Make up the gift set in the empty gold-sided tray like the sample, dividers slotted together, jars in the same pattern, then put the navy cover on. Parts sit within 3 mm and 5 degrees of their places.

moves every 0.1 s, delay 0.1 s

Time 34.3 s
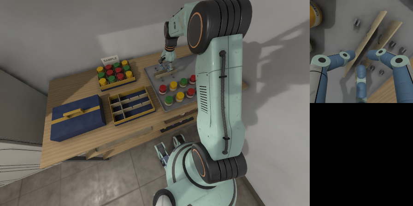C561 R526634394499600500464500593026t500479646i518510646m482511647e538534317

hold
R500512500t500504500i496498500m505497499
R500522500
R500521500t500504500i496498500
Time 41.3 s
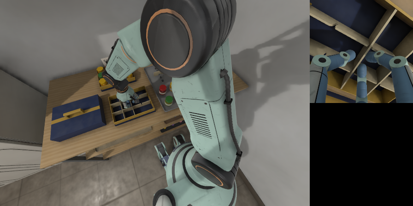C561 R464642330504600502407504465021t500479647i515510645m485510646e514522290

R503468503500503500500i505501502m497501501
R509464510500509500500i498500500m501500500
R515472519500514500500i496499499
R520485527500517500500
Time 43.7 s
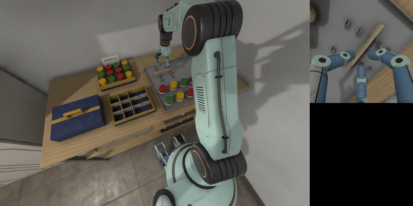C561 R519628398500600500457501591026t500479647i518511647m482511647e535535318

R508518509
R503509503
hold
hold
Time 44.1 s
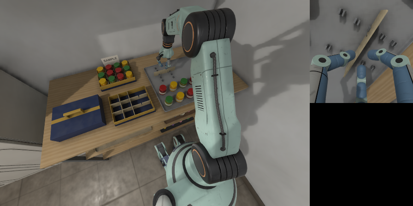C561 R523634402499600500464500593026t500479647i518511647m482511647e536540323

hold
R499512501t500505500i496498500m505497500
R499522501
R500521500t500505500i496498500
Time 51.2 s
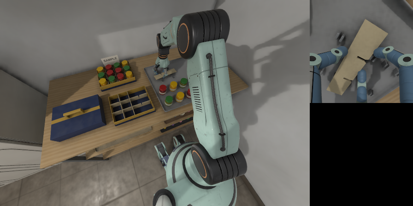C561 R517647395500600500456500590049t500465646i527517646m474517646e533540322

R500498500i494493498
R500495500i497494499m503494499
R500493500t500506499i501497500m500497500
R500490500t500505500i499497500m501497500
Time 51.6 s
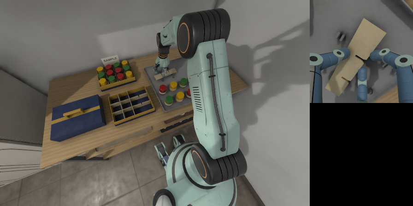C561 R517646395500600500456500590036t500470645i520513644m481513644e533540322

R500485500t500506499i497497499m503497499
R500480500t500507498i496496498m504496498
R500474500t500508497i496496498m504496498
R500468500
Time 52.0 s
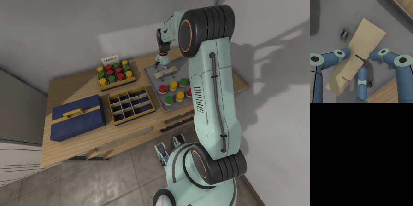C561 R517640395500600500456500590035t500470646i520513644m481513644e533537320

R500467500
R500469500
R500482500
hold
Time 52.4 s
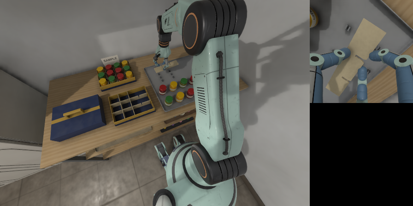C561 R517626395500600500456500590034t500470646i519513644m482513644e534533316

hold
hold
R489499490
R477498479
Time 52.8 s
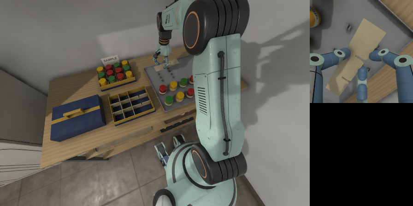C561 R517624395500600500456500590034t500470646i519513644m482513644e534532315

R467496470
R462496465
R459495462499501500500
R459495462
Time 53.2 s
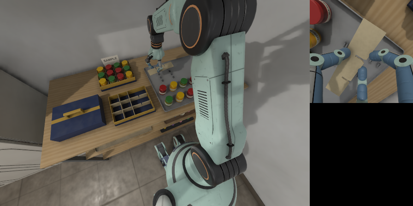C561 R504623383500600500456500590034t500470646i519513644m482513644e530527308

R460496463499501500500
R459497463499501500500
R459497463498501500500
R459498462498501500500
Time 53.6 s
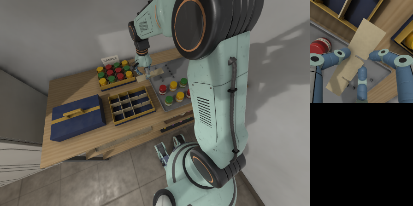C561 R486621367501600499457501590034t500470646i519513644m482513644e525523300

R459499463
R459500463499501500500
R458500462
R459500463499501501500
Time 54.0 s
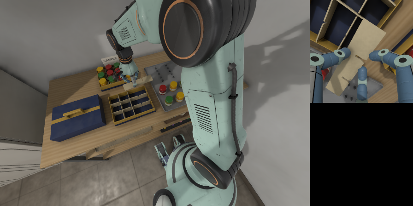C561 R468621351501600498459503591034t500470646i519513644m482513644e519522294

R458500462499501501500
R460500463499501500500
R459500463499501500500
R458500463
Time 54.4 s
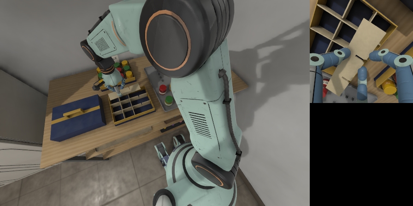C561 R450621335501600497460503592034t500470646i519513644m482513644e512523290

R459500463498501501500
R459500462
R460501463499501500500
R459501463499501500500
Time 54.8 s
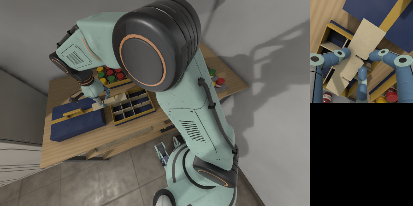C561 R431621319501600495461505592034t500470646i519513644m482513644e503526286

R458500462
R459500463499501501500
R462501465
R465503468499501500500
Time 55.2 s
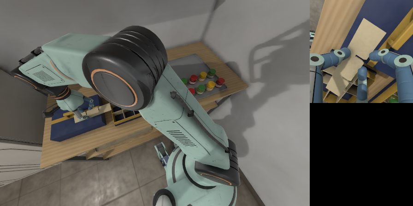C561 R413621303501600494463506593034t500470646i519513644m482513644e491533281

R473510475
R482515484
R491510492
hold
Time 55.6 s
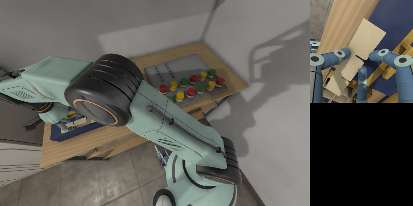C561 R401625292502600493463507593034t500470646i519513644m482513644e482541277

R500500500
hold
R500502500
R500511500499500501500
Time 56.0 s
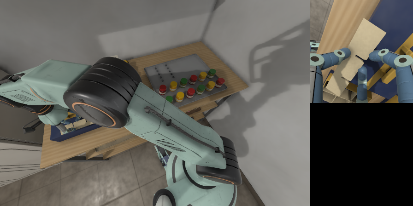C561 R400626291501600493463507593034t500470646i519513644m482513644e481542277

R500519499
R500519499
R500514499
R500509500
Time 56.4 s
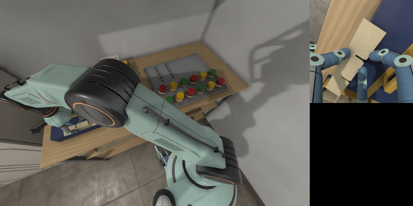C561 R400632291500600492463507593034t500470646i519513644m482513644e481543277

R500505500
R500503500
hold
hold
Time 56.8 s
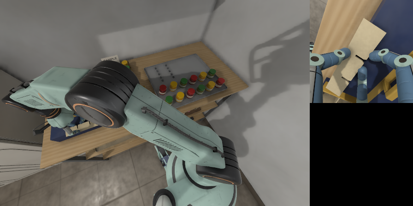C561 R400635291500600492463507593034t500470646i519513644m482513644e480544277

hold
Rt500506498i498497499m501497499
Rt500499499i505501501m494501501
Rt500492500i513506502m486506502
Rt500489501i516507503m484507503
Ri513507502m487507502
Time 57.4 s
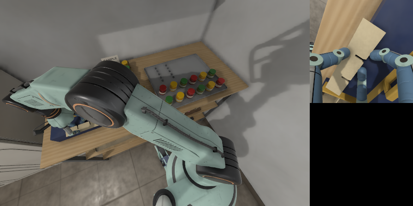C561 R400635291500600492463507593041t500468646i523514645m477514645e480544277

Ri507504501m492504501
Rm494503501
Ri501500500m495503501
R501495499m495503501
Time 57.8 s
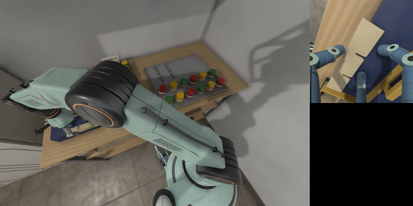C561 R400634291500600492463507593064t500459647i535521647m467519646e480544277

R502485497m495503501
R504479491m499501500
R507479483m501499500
R508484479m502499500
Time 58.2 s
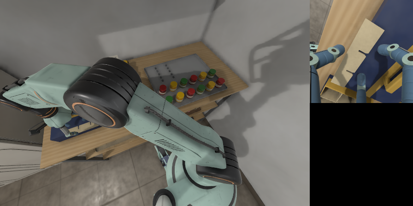C561 R401630290500600492463507593068t500459647i536520647m462522647e482541276

R508491480
R506496485
R503499493
hold
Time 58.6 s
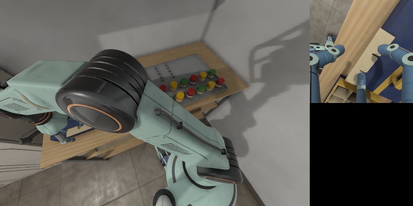C561 R404625281500600493463507593067t500459647i536520647m464521647e485535273

hold
R503501499507500502500t500506500i494497500m506497500
R506502497514500505500t500513500i489494500m511494500
R507503495516500507500t500513500i489494500m511493500
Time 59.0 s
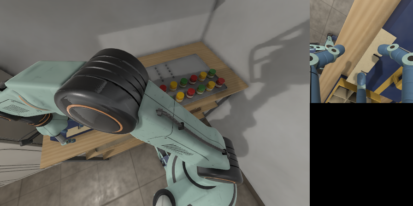C561 R405625280499600496463503593065t500460647i535520647m465521647e487534272

R507503495516500507500t500502499i498499499m502498499
R506504496517500506500t500505499i493496498m507496498
R506504496517500506500t500503500i496498500m504498500
R506504496516500506500t500505499i495497499m505497499
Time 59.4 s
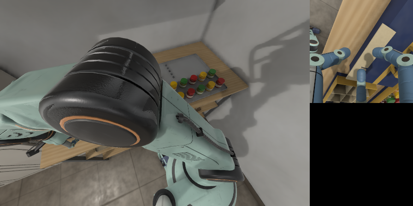C561 R407626279491598518464480591045t500469647i527515647m473515647e491528266

R507505497516500507500t500506498i493496498m507496498
R506506498516500507500t500502500i498499500m502499500
R506506497517500506500t500504500i496497499m505497499
R505507498517500506500t500498502i503502502m497502502
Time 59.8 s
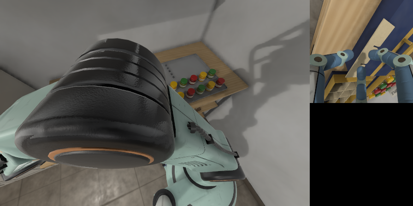C561 R410628278481588543468453582030t500476645i519511645m480511645e493525261

R504507499517500506500
R504508499517500507500t500497501
R503508500516500507500m498501500
R501511503512500505500
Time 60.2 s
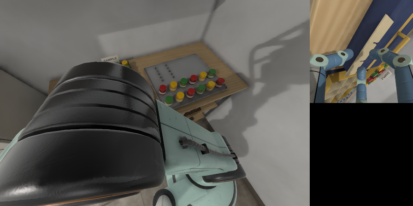C561 R412631278474572564473431567034t500475647i522513647m478513647e490527255

R500513504508500503500
R500510503504500502500
hold
hold
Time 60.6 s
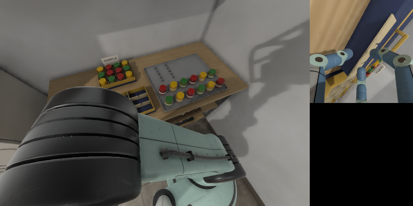C561 R412635280470562573477422558036t500474647i522513647m477513646e485532253

hold
R497501508
R495502515
R494503517
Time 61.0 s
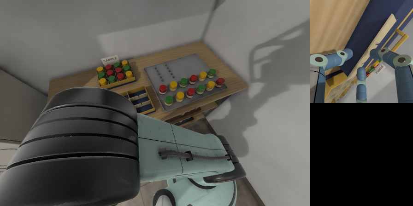C561 R412635280470562573477421558036t500474647i522513647m477513646e485532253

R494503515
R496502510
hold
hold
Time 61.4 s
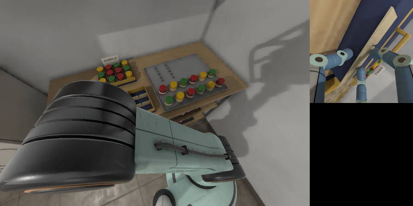C561 R409637287470562573477422558036t500474647i522513647m477513646e484533256

hold
Rt500506500i495497500m504498500
hold
Rt500506500i495497500m504498500
Rt500506500i495497500m504497500
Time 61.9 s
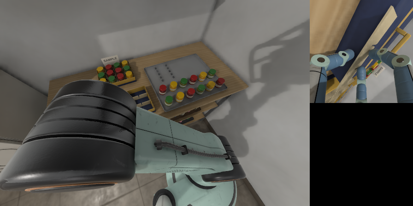C561 R409637287470562573477421558029t500478647i519511647m480512647e484533256

Rt500506500i495497500m504497500
Rt500506500i495497500m504497500
Rt500506499i495496499m504498500
Rt500501499i494496499m504498500
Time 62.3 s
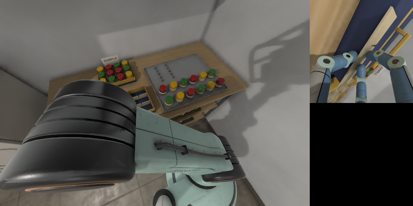C561 R409636287470562573478421558019t500484647i515509647m483509647e484533256

Ri494495499m505497500
hold
Ri495495499m505496499
Ri494494499m505496499
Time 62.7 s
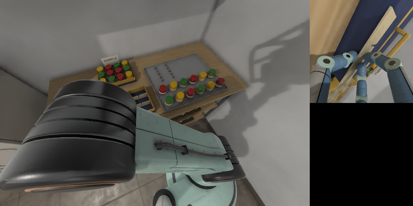C561 R409636287470562573478421557013t500484647i510508648m488508647e484533256

Rm505496499
Rm505496499
R500502500500501499500m505495499
Rm504496499
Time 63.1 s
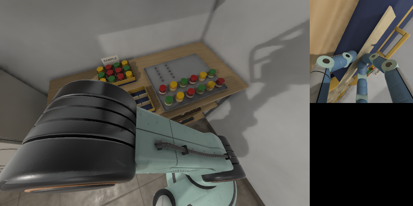C561 R409636287470561573478421557010t500483647i507507649m491507648e484533256

Rt500506497i492492495m506494496
Rt500511495i487489491m510492492
Rt500513494i483487488m514489490
hold
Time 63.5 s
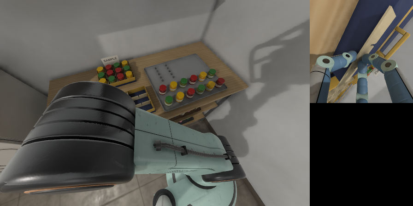C561 R409636287471561574478421557007t500483647i506507648m493506647e484534256

R500501500m513490491
R500499501
R500496501
R500494502
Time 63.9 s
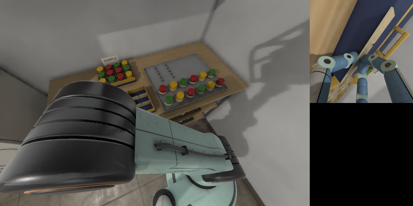C561 R409635287471561574478421557004t500487646i505506647m494506646e484533256

R499492502
R499490502
R499486502t500508496
R500480501
